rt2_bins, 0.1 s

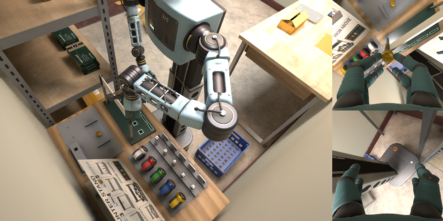R 63 -168 762, 6 61 -79, 63 -64 -45, 112, tips 19 -66 131, 19 66 131, -19 66 131, -19 -66 131. L 356 181 1131, 0 0 -100, -56 -83 0, 23, tips 19 20 131, 19 -20 132, -19 -17 131, -19 18 131. Base. Camera 555 580 1880, -36 -39 -85, -82 57 9

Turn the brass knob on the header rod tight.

0 128 128 128 128 128 128 0 128 128 128 128 128 128 128 128 128 128 128 128 130 130 128 128 128 89 242 128 124 126 128 134 125 128 133 125 128 123 125 128 128 128
